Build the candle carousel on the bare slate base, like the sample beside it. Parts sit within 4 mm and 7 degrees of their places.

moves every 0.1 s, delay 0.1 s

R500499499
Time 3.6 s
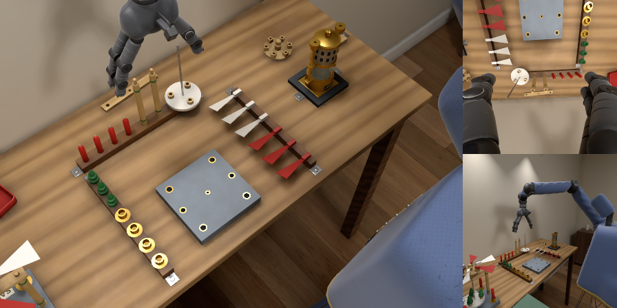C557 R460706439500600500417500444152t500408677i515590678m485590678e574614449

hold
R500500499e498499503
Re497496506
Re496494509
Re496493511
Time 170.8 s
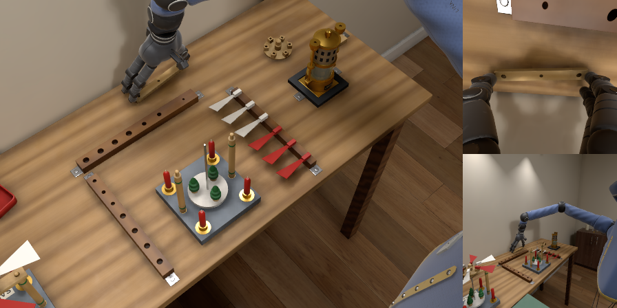C557 R450772491481597517427498431152t500410677i515590678m485588678e570661489

R520500508500499499500i500495502
R521499508500498499500i500495502
R521499508i500494502
R521500508501498499500
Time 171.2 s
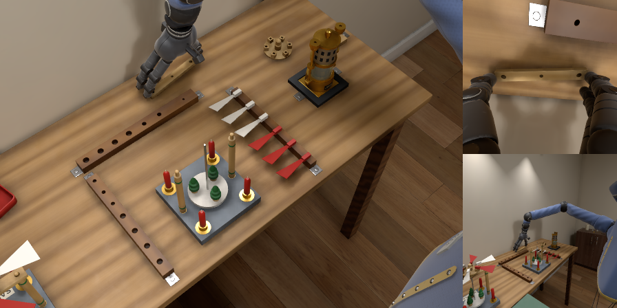C557 R458772495480597516429497430152t500410676i515589678m485588678e579660493

R520500508i500494502
R521499508500499499500
R521500509500499499500
R521500509501498499500i500494502e517500507
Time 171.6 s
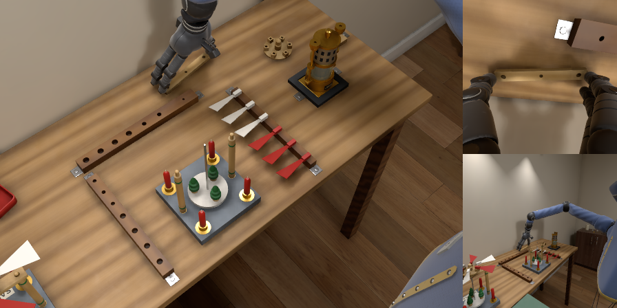C557 R467772499480597515430497428152t500410676i515589678m485588678e588660498

R520500508501498499500i500494502e517499506
R520500508501498499500e518500506
R519500507e516502506
R512499505i500493503e509502504
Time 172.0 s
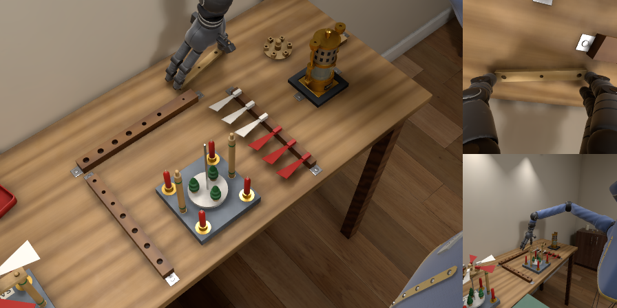C557 R475772503479597515432497426152t500410676i515589678m485588678e596659501

Re501502501
R499496499i500493503
R499491498
R499485498i500494502
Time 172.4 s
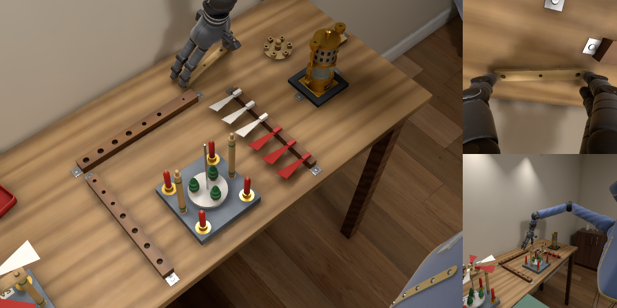C557 R477772505480597515433498426152t500410677i515586679m485588678e600659502

R500483498i500500499
R500487498i500504498
Ri500506498
Rt500499500
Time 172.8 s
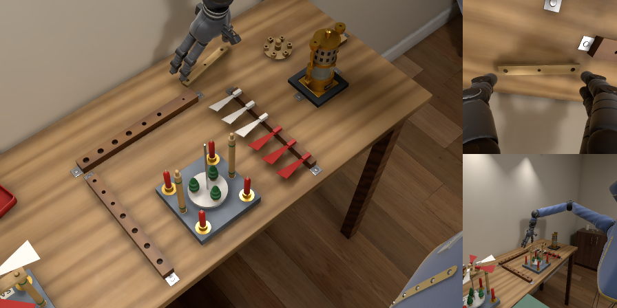C557 R478767504480597516433498426152t500411677i515585679m485588678e600657501

hold
Rt500504500i500497500m500496500
R501493497500499500500t500512500i500489500m500488500
R502487496500497500500t500512500i500489500
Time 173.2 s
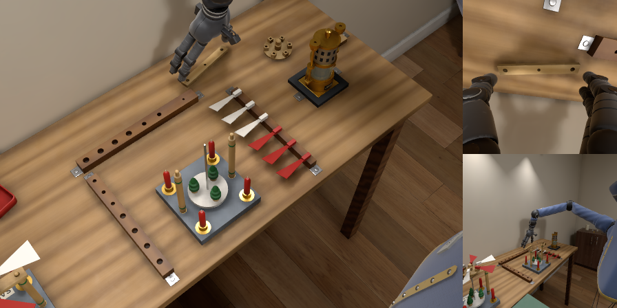C557 R477767504480597516433498426150t500413677i515586679m485586678e600657501

R502486496500496500500t500510499i500490499m500489499e504494499
R501489497499494499500t500506499i500490499m500489499e502495499
R501492497499492499500t500505500i500489500m500489500e500497499
R500493497499491499500t500505500i500488500m500488500
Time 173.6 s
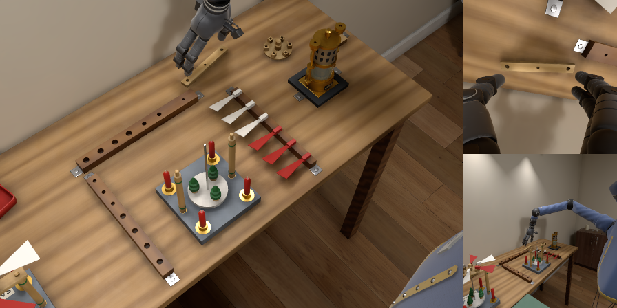C557 R478762503480597513438498421122t500426676i515571678m485570678e601654500

R500493496499490499500t500507500i500488500m500487500
R501493496499488498500t500508500i500488500m500488500
R501495496500486498500t500508500i500488500m500488500
R500496497500485498500t500509500i500488500m500488497
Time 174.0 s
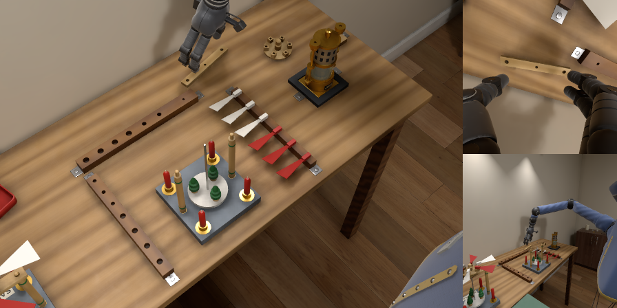C557 R478760502480598509452498412100t500434677i515557678m485556678e602652500

R499497497499484498500t500509500i500488495m500488493
R500497497499484497500t500509500i500488489m500488488
R500498497500483497500t500509500i500487483m500487485
R499498496500482497500t500510499i500489487m500489489e491495495
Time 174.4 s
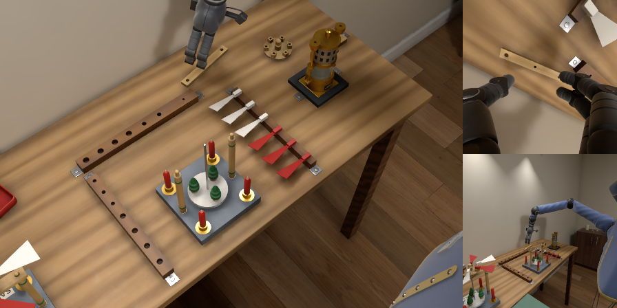C557 R478759501482598504474499403073t500444677i515540671m485539669e601651499

R499499496500481497500t500512492i500490492m500491494
R499499497500481497500t500512487i500497497m500498498
R499500496500481497500t500512484i500496500m500497500
R499500497500481497500t500511489i500498500
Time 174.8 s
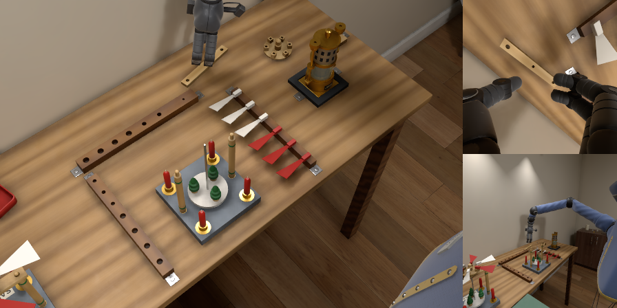C557 R478760500487599499503499400048t500459667i515530660m485530660e598648497

R499501497501481497500t500508496i500499500m500499500
R498501497501481498500t500498504i500498499m500498499
R498502496501482498500t500495503i500499500m500500499e485495492
R499503497502482497500t500500498e484495491
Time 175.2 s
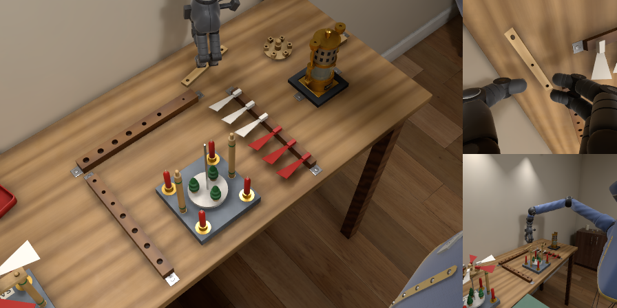C557 R477761499491600496531499405040t500466662i515528660m485528660e593646494

R498503496502482497500t500504496e485503495
R498504498502483498500m500500501e488511500
R499505498502484498500t500503499e489509499
R499505498502485498500t500502500e488503496
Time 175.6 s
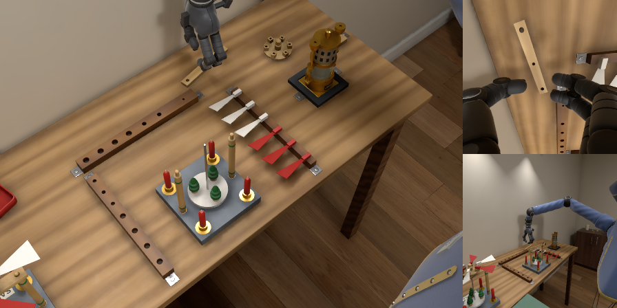C557 R477763498496600497555500416038t500468659i515528660m485529660e588646492

R498504497502486498500t500502500i500501500
R498504498502488499500
R498506498501489499500
R499506499501490499500
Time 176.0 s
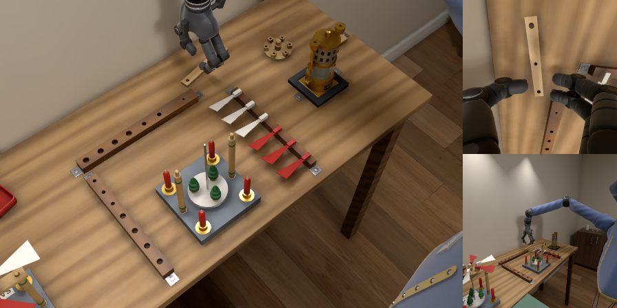C557 R476766498498600499570500429036t500470659i515529660m485528660e584646490

R499507499501492499500
R498508499501494500500e494513503
R498510500501495500500e495521507
R499512502501497500500
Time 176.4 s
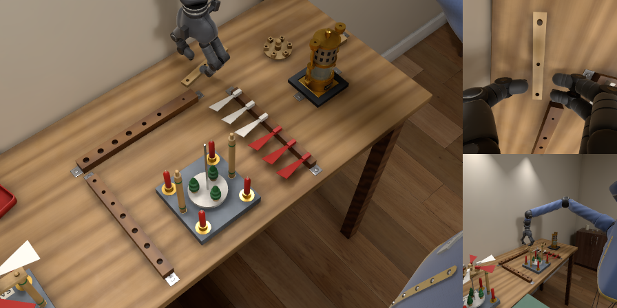C557 R475770498500600500578500437036t500470659i515529660m485528660e581648490

R499507500
hold
hold
hold
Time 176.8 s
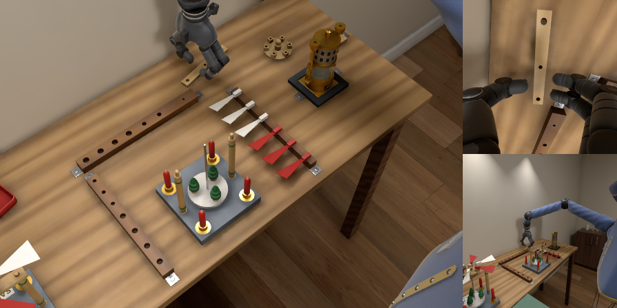C557 R475773499500600501579501439036t500470659i515529660m485528660e580652491

R500503499t500504500i500496500m500495500
R500508500t500505500i500495500
R500511499500500499500i500495500m500494500
R500510499t500503500i500495500m500494500
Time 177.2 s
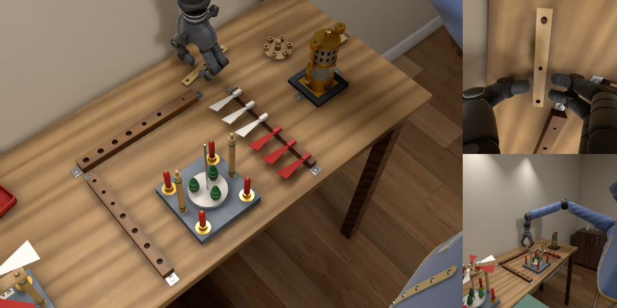C557 R475775499500600500579500439029t500473659i515525660m485524660e580653491

R500507498500500500500t500503500i500495500m500495500
R501504499i500495500m500494500
Rt500503500i500495500m500494500
Rt500504500i500495500m500494500
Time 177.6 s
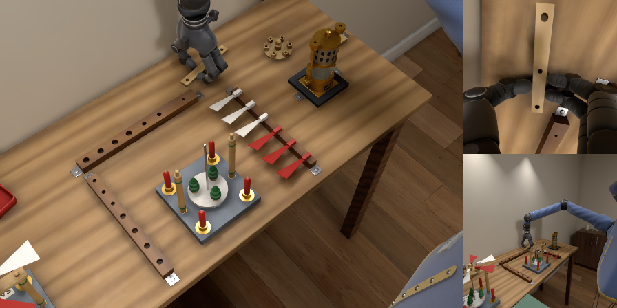C557 R475778499500600500579500439020t500476659i515520660m485518661e579655492

Rt500499500i500495500m500500499
Rt500501499i500499500m500498499
Rt500503498i500499499m500497498
Rt500505497i500498498m500496498
Rt500506497i500497498m500495498
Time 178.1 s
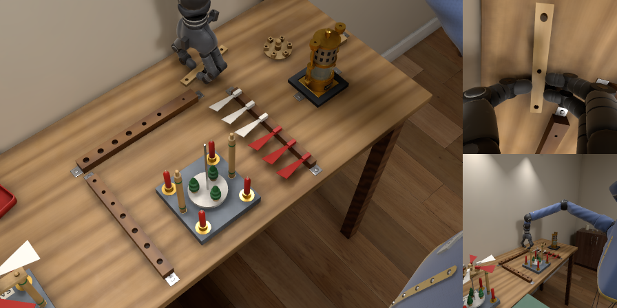C557 R475778499500600500579500439018t500477659i515517661m485517660e579655492

R500495498i500496498
R500490498
R500484498
R500477498t500505498i500497499m500495498
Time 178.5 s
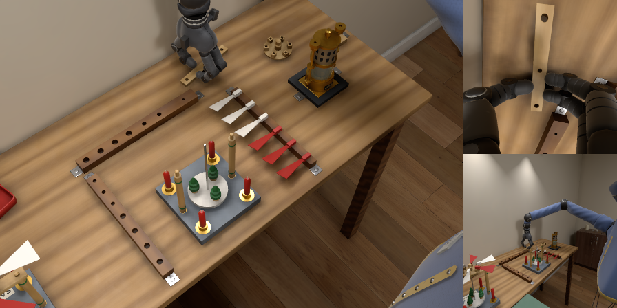C557 R475777499500600500579500439015t500478658i515516659m485516660e579654492

R501464493500501500500
R501455487500502500500
R501454475500503500500e502476490
R501458465500503499500
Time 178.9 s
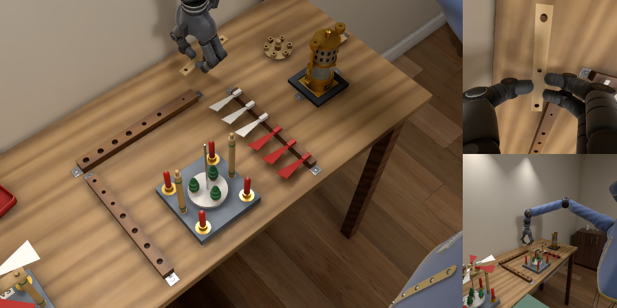C557 R475764496500600500578500438015t500478659i515516660m485515660e582647490

R501465456500502499500
R501473451500502499500
R502477449500502500500e498485490
R502477449499502500500e497474482
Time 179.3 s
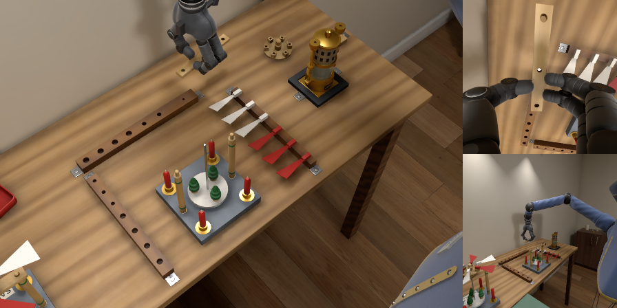C557 R475749479500600501576501435015t500478659i515516660m485515660e583638486

R503476448499503499500e495474481
R502476447e494482485
R502478449499502499500e494488488
R502478449499502500500e494486486
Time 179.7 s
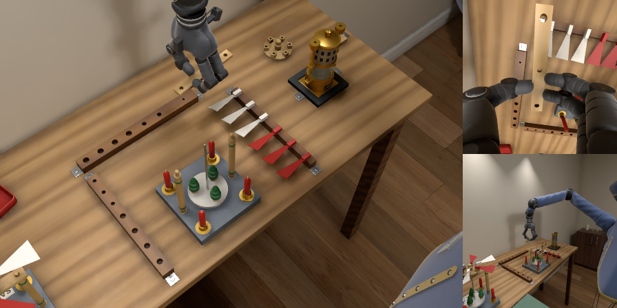C557 R477739457500600501574501432015t500478659i515516660m485515660e582627478

R502477449500502500500e494476477
R502476448500502499500e493475475
R502477447499502499500e492482479
R502477448499502500500
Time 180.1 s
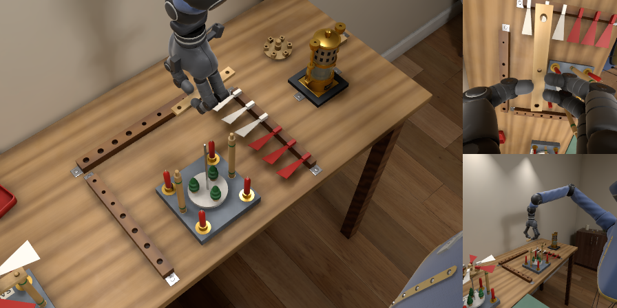C557 R478730436500600501571501430015t500478659i515516660m485515660e580617469

R502477450499502500500
R502478449499503500500
R502480448
R501484451500502499500e487491481
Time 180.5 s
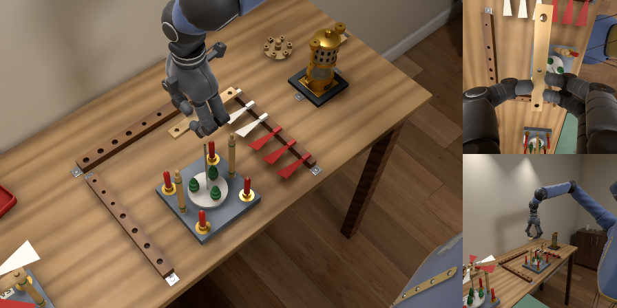C557 R479721414500600501569501427015t500478659i515516660m485515660e577612462

R501501467500502499500e487499489
R501517484e489509501
R501517496
R500506500
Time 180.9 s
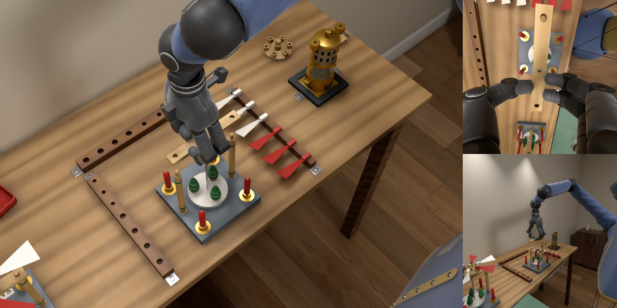C557 R479720400500600501567501426015t500478659i515516660m485515660e572611456

hold
hold
hold
hold
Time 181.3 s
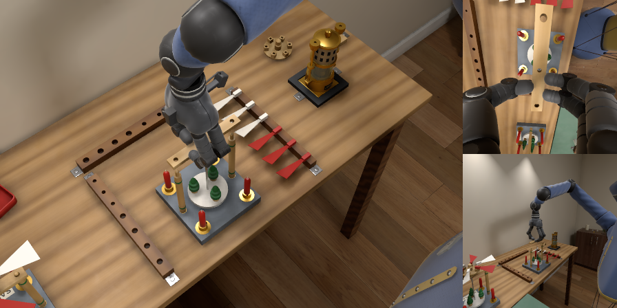C557 R479722400500600500567500426015t500478659i515516660m485515660e572612457

R499500499499501499500
R499500499498502499500
R500501498498501499500
R501502498
